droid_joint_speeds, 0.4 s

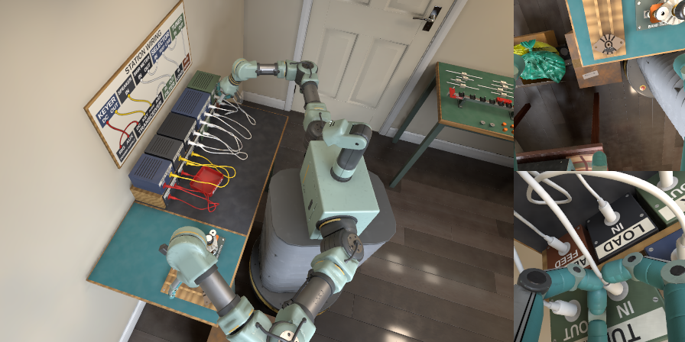R joints 94 96 -94 97 98 -74 17, 422 -650 119, 47 -17 -87, 88 17 44, 4, tips 0 -4 134, 16 2 132, -9 3 132. L joints 120 48 -93 97 -118 136 -89, 456 281 311, 0 0 -100, 0 -100 0, 142, tips 0 82 147, 71 -41 147, -71 -41 147. Torso joints 263. Base. Camera 353 513 1190, -7 -56 -83, -100 5 5

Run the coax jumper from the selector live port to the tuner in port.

[-0.02, 0.05, 0.00, 0.05, -0.03, 0.02, 0.01, 1.00, 0.000, 0.005, -0.005, -0.007, -0.004, -0.006, 0.006, -0.003, -0.005, 0.00, 0.00, 0.00, 0.00, 0.00, 0.00, 0.00, 0.00, 0.000, 0.000, 0.000, 0.000, 0.000, 0.000, 0.000, 0.000, 0.000, 0.000, 0.000, 0.000, 0.000]
